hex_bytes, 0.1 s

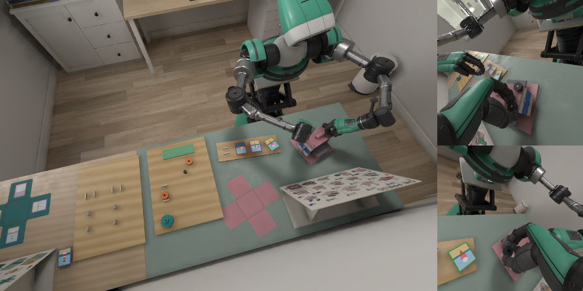R 327 867 466, 0 100 0, 56 -1 83, 17, tips 15 30 124, 24 62 125, 6 63 125, -11 43 56, -22 42 51. L 524 899 493, 0 100 0, 97 0 -26, 22, tips 16 -28 124, 24 -65 125, 6 -65 125, -10 -43 56, -22 -42 51. Base. Camera 1021, -3 90 43, 100 4 0

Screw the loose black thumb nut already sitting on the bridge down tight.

800800800800800800FB3800800800800800800800800800800800800800800800800800800800800800BB18008008008008008008007EC7FE800800800800800800800800800
